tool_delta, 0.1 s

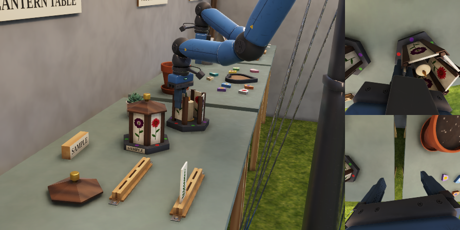R 133 323 1891, -5 100 5, 5 -5 100, 94. L 44 442 1520, 0 100 0, 72 0 69, 7. Base. Camera 538, 1 30 95, 100 -4 0

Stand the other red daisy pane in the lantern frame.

L500500510500500500493 B500500500
